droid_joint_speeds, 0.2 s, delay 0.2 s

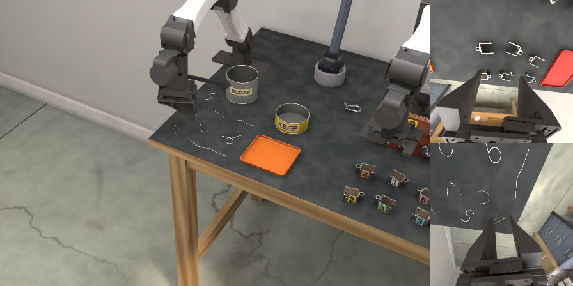R joints 3 35 68 73 90 68, 479 -235 81, 7 1 -100, 90 43 6, 32. L joints 2 22 75 80 92 0, 399 297 131, 5 3 -100, 3 100 3, 75. Camera 1506 422 1038, -65 -37 -66, -50 87 0

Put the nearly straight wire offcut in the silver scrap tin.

[0.05, 0.13, 0.00, -0.12, 0.00, 0.73, 0.58, 0.00, 0.00, 0.00, 0.00, 0.00, 0.00, 0.00]
